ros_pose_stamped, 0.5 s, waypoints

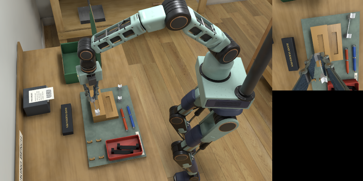R 604 144 137, 1 0 -100, -93 -37 -1, 18. Base. Camera 427 920 1118, -2 -64 -77, -100 -1 3
pose: {position: {x: 0.6037, y: 0.1437, z: 0.1370}, orientation: {x: -0.828, y: 0.561, z: -0.004, w: 0.005}}
gripper: {position: 0.0178}
base: {forward: 0.0000, left: 0.0000, turn_left: 0.000}

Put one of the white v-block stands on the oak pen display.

pose: {position: {x: 0.6018, y: 0.0860, z: 0.1083}, orientation: {x: -0.795, y: 0.607, z: -0.005, w: 0.000}}
gripper: {position: 0.0095}
base: {forward: -0.0001, left: -0.0001, turn_left: 0.000}
